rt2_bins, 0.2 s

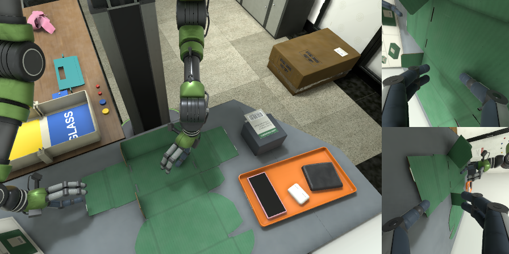R 516 -309 68, 1 88 -47, 0 47 88, 59, tips 0 -38 145, 12 38 146, -12 38 146. L 507 -2 41, 35 -61 -71, -33 63 -70, 56, tips 0 36 144, 12 -38 147, -12 -38 147. Base. Camera 861 -61 821, -52 18 -84, 34 94 0

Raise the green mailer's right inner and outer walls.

0 127 128 126 128 128 128 134 128 128 128 128 128 128 128 128 128 128 128 128 128 128 128 68 128 128 128 128 128 128 128 128 128 128 128 128
